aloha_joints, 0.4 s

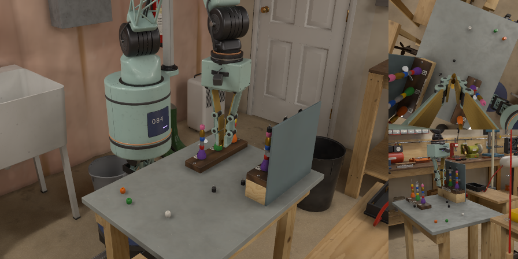R joints 18 30 115 -1 33 59, 672 -212 151, 2 -2 -100, -97 -24 -1, 12. Torso joints 147. Camera 1332 -1043 682, -62 66 -43, 73 69 1
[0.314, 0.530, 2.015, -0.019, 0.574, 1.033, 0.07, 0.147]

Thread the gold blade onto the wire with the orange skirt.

[0.212, 0.440, 2.136, 0.000, 0.565, 1.228, 0.05, 0.147]
